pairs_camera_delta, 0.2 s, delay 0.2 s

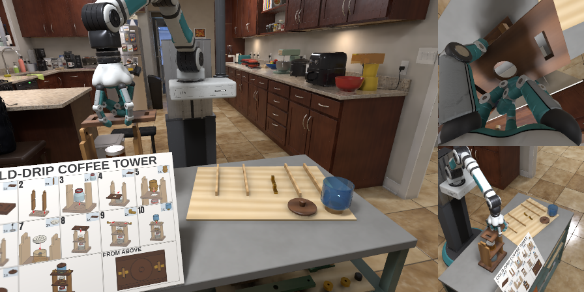R -281 -81 716, 4 93 38, 18 36 -91, 89, tips 0 -71 147, -20 7 93, 25 35 147, -25 36 147, 10 3 128. Base. Camera 502, -2 -93 -37

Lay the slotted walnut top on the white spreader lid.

position x=-44 y=+7 z=+10 rotation rx=+0.1 ry=+0.6 rz=-0.8 grip=-15 thumb thumb_x=+0 thumb_y=+19 thumb_z=+0 index index_x=+0 index_y=+0 index_z=+0 middle middle_x=-5 middle_y=-13 middle_z=-4 ring ring_x=+4 ring_y=-13 ring_z=-4 little little_x=+0 little_y=+0 little_z=+0 | base forward=+0 left=+0 turn_left=+0.0
